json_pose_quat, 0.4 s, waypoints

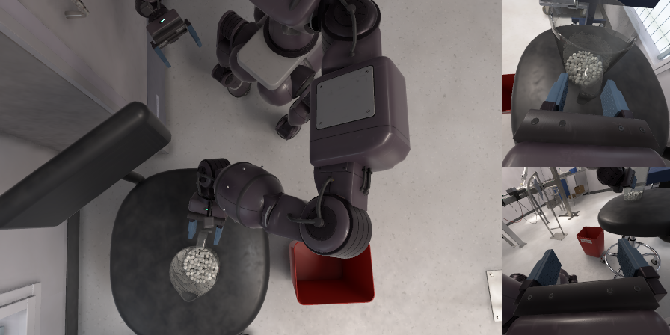R 398 -120 829, 25 96 -7, 96 -26 -6, 94. L 723 267 812, 77 43 -47, 49 -87 -1, 56. Camera 612 331 1695, -11 -10 -99, -66 75 0
{"right": {"position": [0.398, -0.120, 0.829], "rotation": [0.433, -0.594, -0.430, -0.525], "gripper": 0.094}, "left": {"position": [0.723, 0.267, 0.812], "rotation": [0.132, -0.830, -0.214, -0.498], "gripper": 0.056}}

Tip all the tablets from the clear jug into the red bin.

{"left": {"position": [0.724, 0.267, 0.812], "gripper": 0.016}}
